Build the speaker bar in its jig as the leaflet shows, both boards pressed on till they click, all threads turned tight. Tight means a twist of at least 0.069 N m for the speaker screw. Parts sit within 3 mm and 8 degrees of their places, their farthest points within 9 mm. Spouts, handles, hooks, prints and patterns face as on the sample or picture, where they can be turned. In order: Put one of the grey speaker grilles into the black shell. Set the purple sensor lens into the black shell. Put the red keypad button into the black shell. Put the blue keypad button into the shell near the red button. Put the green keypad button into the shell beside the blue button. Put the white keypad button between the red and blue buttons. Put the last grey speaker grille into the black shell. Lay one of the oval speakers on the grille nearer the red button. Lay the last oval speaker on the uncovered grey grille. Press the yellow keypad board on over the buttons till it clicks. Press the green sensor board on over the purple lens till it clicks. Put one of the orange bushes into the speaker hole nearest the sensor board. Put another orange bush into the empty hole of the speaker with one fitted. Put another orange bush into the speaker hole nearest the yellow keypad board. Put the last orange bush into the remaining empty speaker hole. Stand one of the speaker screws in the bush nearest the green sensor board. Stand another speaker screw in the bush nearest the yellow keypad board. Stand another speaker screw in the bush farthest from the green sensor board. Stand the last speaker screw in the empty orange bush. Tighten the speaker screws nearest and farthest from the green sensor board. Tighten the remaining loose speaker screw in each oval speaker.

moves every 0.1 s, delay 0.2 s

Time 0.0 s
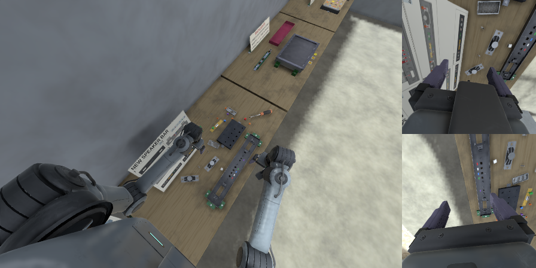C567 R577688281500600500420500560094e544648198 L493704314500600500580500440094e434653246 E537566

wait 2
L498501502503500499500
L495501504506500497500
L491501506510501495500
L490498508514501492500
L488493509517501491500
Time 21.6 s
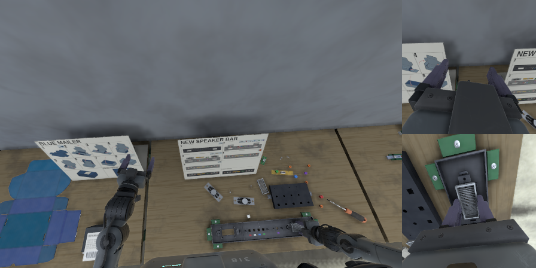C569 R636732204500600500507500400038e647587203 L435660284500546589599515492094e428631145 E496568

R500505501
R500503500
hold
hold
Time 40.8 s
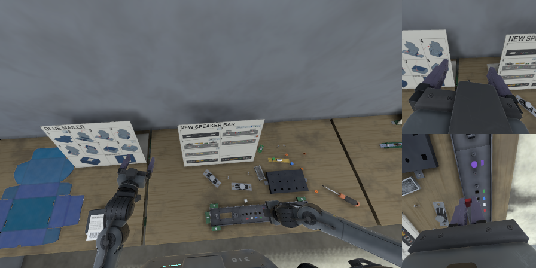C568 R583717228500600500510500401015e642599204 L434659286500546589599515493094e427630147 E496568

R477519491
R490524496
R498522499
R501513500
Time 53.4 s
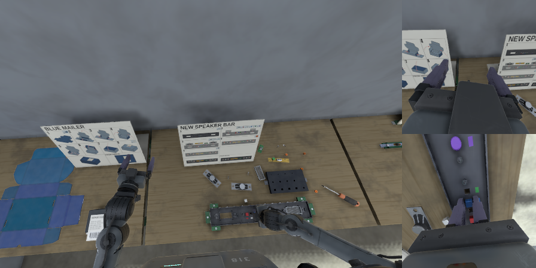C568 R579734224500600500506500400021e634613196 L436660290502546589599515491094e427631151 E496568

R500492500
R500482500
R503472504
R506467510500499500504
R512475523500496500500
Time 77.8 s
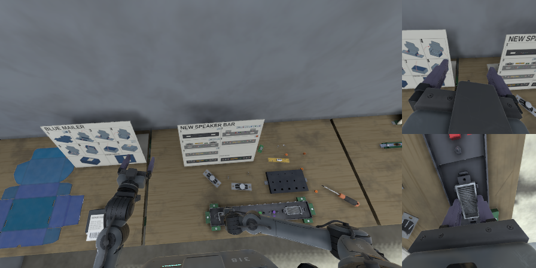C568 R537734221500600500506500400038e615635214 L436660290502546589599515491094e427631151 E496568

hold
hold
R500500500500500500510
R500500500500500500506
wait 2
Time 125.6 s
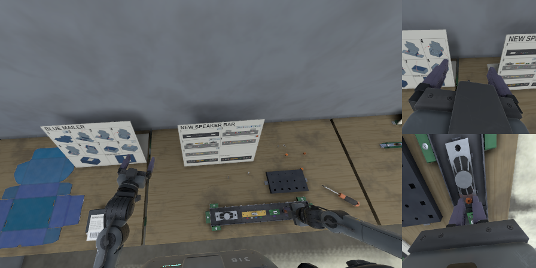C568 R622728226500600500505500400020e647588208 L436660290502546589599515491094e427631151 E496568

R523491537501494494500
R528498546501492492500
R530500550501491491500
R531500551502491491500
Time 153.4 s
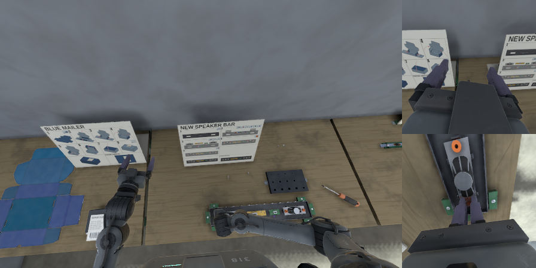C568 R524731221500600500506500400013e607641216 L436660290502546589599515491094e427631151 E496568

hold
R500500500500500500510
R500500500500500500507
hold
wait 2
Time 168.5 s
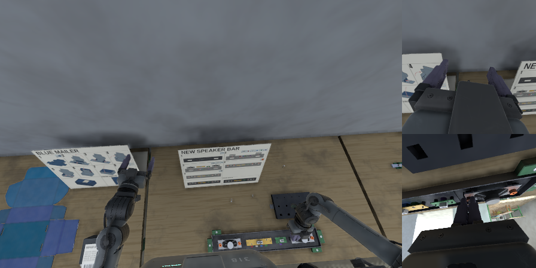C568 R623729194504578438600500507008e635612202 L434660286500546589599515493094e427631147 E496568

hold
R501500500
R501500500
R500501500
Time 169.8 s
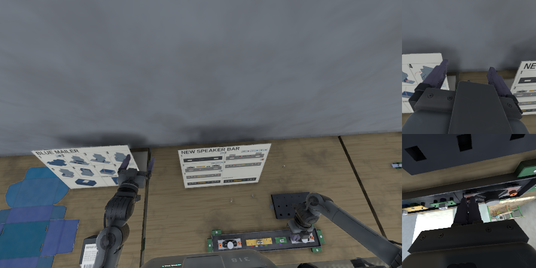C568 R623730194504578438600500508008e635613202 L434660286500546589599515493094e427631147 E496568

R501501500
hold
hold
R500500500500501500510
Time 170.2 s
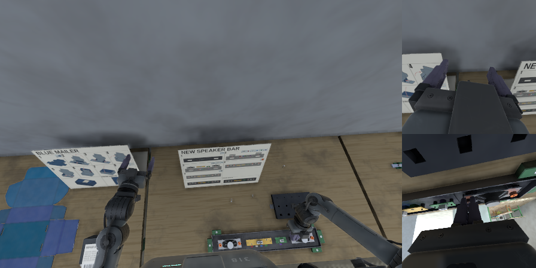C568 R623730194504578438600500507008e635613202 L434660286500546589599515493094e427631147 E496568

R500500500500501500506
hold
hold
hold
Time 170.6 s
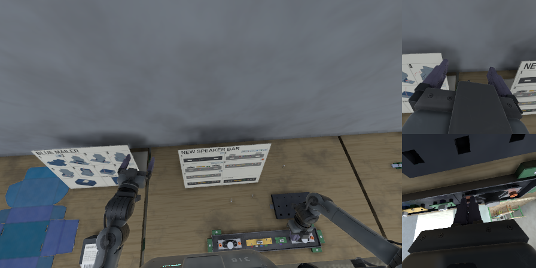C568 R623730194504578438600500507008e635613202 L434660286500546589599515493094e427631147 E496568

hold
hold
hold
R499491500
R499481501
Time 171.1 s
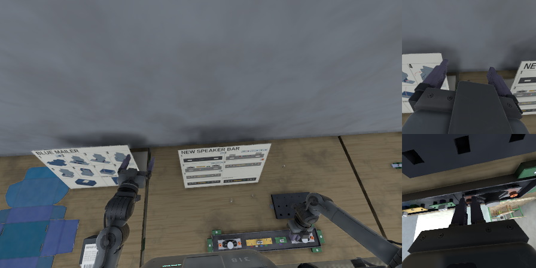C568 R623730194504578438600500507014e635613202 L434660286500546589599515493094e427631147 E496568

R502473506501501500500
R503472514503503500509
R504481529505507500500
R505494544508510500500
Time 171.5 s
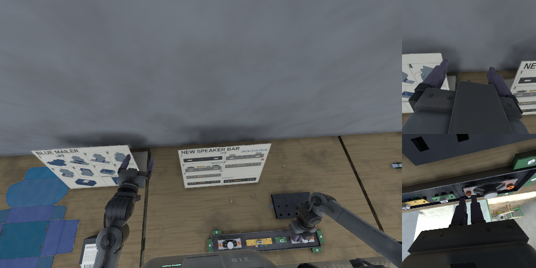C568 R623723195504579439600500506014e638607203 L434660286500546589599514493094e427631147 E496568

R506500554511512500500e502498507
R508501558511514499500e500502506
R509501559511514498500e498505508
R508501560512514498500
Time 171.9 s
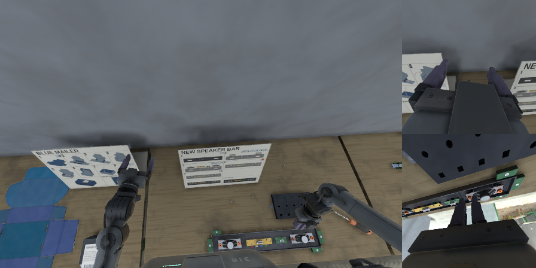C568 R625718213496586448600500492023e642602206 L434660286500546589599515493094e427631147 E496568

R507501560512514497500
R507501559511514496500
R507501560511514496500
R508501559511513495500
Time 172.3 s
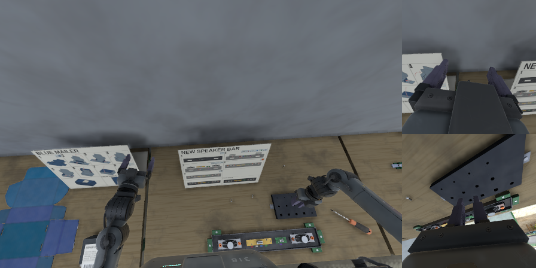C568 R629716241490593466596500471023e640602212 L433658288500546589599515493094e427629149 E496568

R508501559511513494500
R508501559511514494500
R508501558510514494500e487517518
R507501555509513493500e486517520
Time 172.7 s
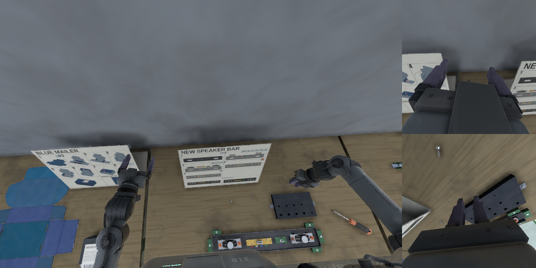C568 R632717267491598483587500452023e637607218 L433658288500546589599515493094e427629149 E496568

R505505543507510494500e487514519
R504510529505506496500
R502518514503503498500
R501521505501501499500
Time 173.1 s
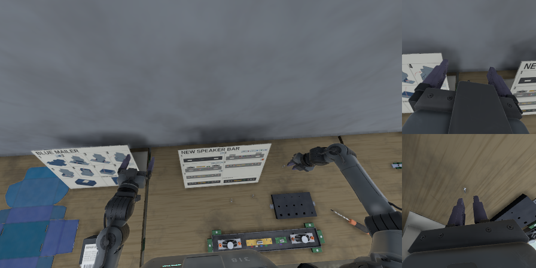C568 R635718290498600497577500436023e631614227 L433658288500546589599515493094e427629149 E496568

R500515500
hold
hold
hold
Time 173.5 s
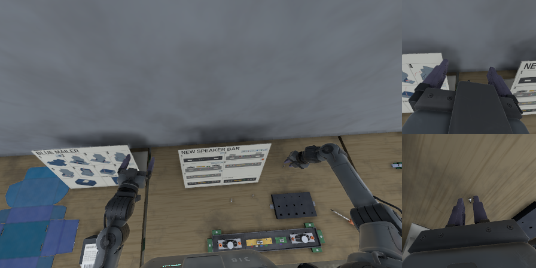C568 R635727293500600500575500434023e627620229 L434660286500546589599515493094e427631147 E496568

R500507500500501500500
R501514500500503500500
R500516500500503500500
R500515500500502500500
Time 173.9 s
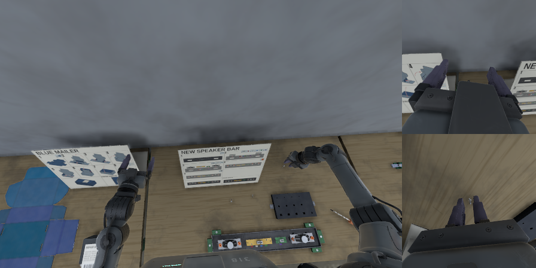C568 R636728293500600500575500433023e627621230 L434660286500546589599514493094e427631147 E496568

R501512500
R500510500
R500507500
R500504500
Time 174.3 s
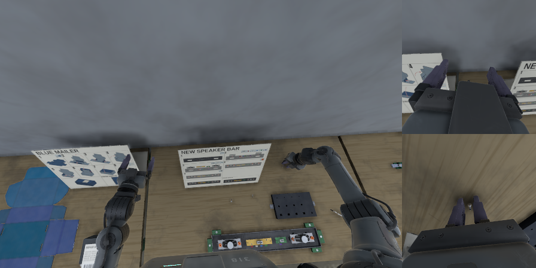C568 R636735292500600499572500431023e623624232 L434660286500546589599515493094e427631147 E496568

R501502500
R500502500500501500477
hold
hold
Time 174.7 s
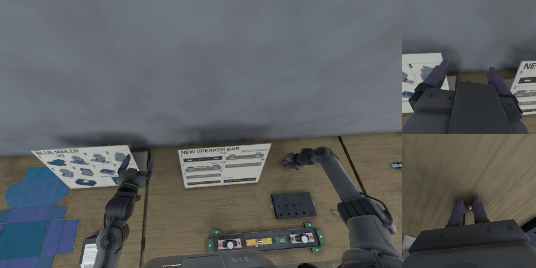C568 R636737293500600500572500431023e622624233 L434660286500546589599514493094e427631147 E496568

hold
hold
hold
hold
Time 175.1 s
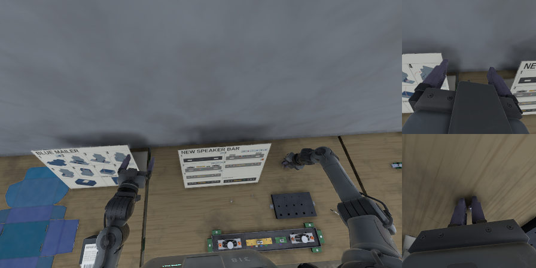C568 R636737293500600500572500430010e622624233 L434660286500546589599514493094e427631147 E496568

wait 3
R500493499
R499481499
R500464500500499500500
R498454499500497500500
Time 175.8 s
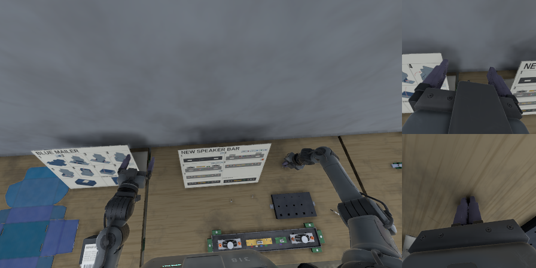C568 R636736292500600500572500430008e623624233 L434660286500546589599515493094e427631147 E496568

R488461493501491500500e519483478
R474475485502484499500
R459488475505476496500
R450494471509471495500
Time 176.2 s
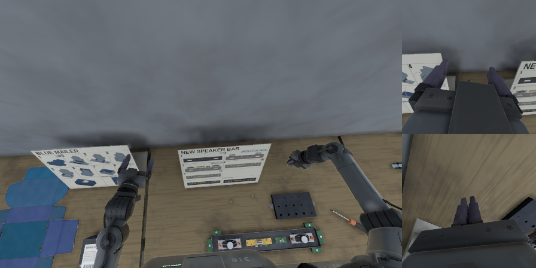C568 R634719291501600501576500435008e631617225 L434660286500546589599514493094e427631147 E496568

R447498469514472495500
R448498471518474496500
R453498474519479497500e507482467
R460498477519484498500e501492468
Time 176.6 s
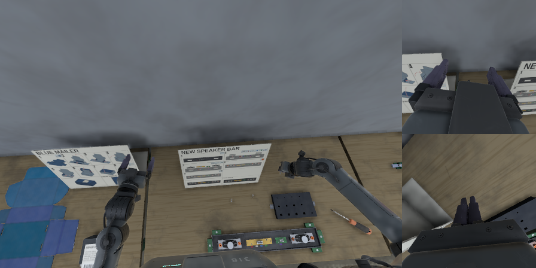C568 R614713281506599515595499469008e638605212 L433658288500546589599514493094e427629149 E496568

R464499479520486499500e496500470
R465498480522487499500e489509467
R464498479525488500500
R464499478527489501500
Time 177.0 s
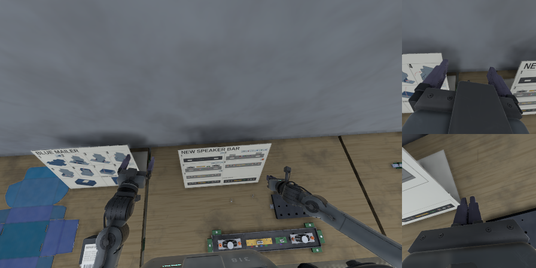C568 R595712270501590543600501496008e640601199 L433658288500546589599514493094e427629149 E496568

R465499479529491501500
R466499480529493502500
R466499480528494504500
R468498482527495505500
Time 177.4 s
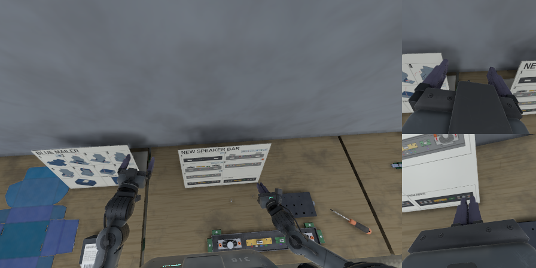C568 R579714259490567573599501513008e630612181 L434660286500546589599514493094e427631147 E496568

R470498484526496505500
R475499486522498504500
R483499491515499503500
R492499496508499502500
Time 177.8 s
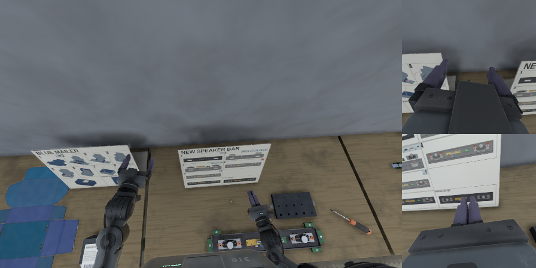C568 R565713251481532593598500520008e612625170 L434660286500546589599515493094e427631147 E496568

R498499500
R500500500
hold
hold
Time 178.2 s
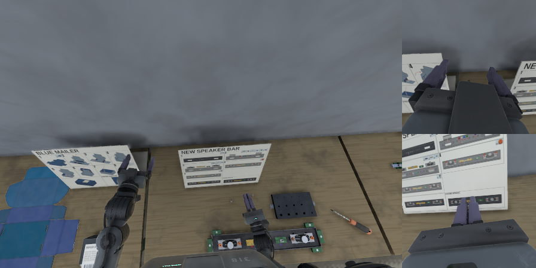C568 R561713249479517596598500521008e603630168 L434660286500546589599514493094e427631147 E496568

B497501502
B489502507
B478504515
B467506522
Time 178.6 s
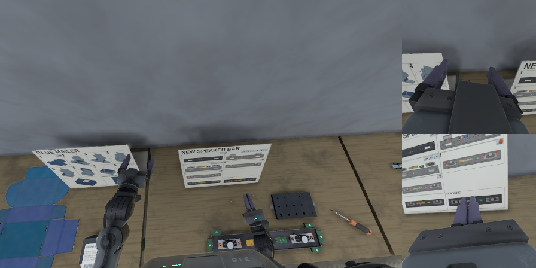C568 R560713248479517596598500522008e603630168 L433660286500546589599514493094e427631147 E496568

B458507528
B450508533
B444509538
B439510541
